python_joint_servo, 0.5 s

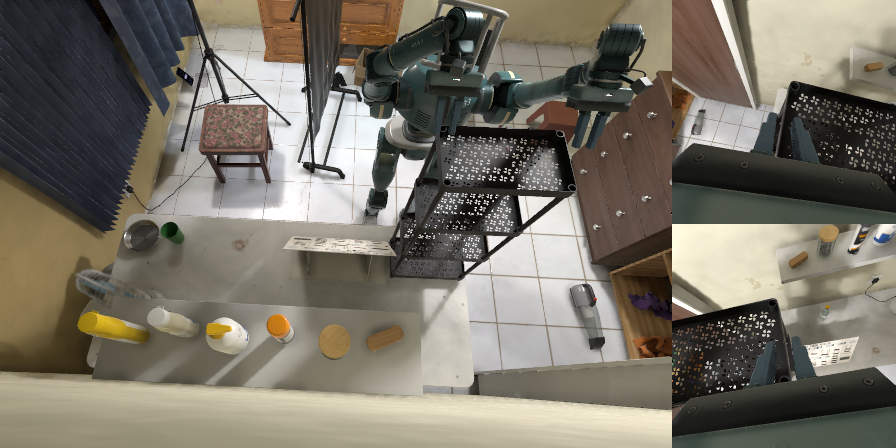R joints 149 7 -82 37 94 -111 31, 463 -115 881, 65 0 -76, 2 -100 1, 22. L joints 147 18 -82 42 91 -110 26, 479 202 875, 65 0 -76, 0 -100 0, 22. Torso joints 497. Base. Camera 1008 -351 1582, -39 0 -92, -5 100 2
right.servo_j([2.596, 0.124, -1.436, 0.652, 1.633, -1.931, 0.541])
right.gripper.move(0.022)
left.servo_j([2.563, 0.315, -1.438, 0.741, 1.597, -1.921, 0.456])
left.gripper.move(0.022)
torso.move(0.497)
base.move(0.000, 0.000, 0.000)

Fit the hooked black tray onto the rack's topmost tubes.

right.servo_j([2.699, 0.402, -1.422, 1.143, 1.819, -2.013, 0.805])
left.servo_j([2.675, 0.584, -1.440, 1.180, 1.761, -2.017, 0.668])
